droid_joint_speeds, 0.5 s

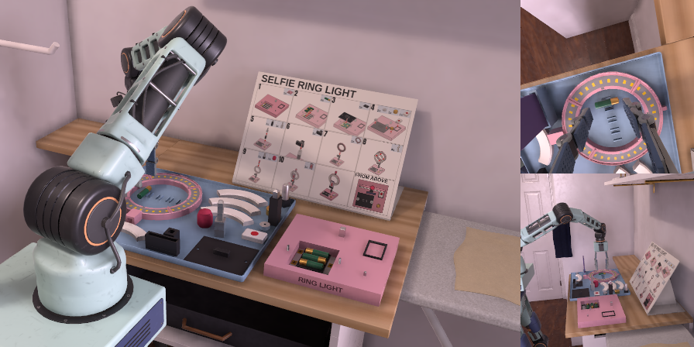R joints 7 57 54 83 -49 65 -38, 551 242 66, 0 0 -100, 100 6 0, 57. Torso joints 439. Base. Camera -559 -526 754, 82 34 -45, 41 -91 5

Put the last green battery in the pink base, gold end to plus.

[-0.02, 0.08, -0.06, 0.01, -0.04, -0.10, 0.00, 0.58, 0.000, 0.000, 0.000, 0.000]
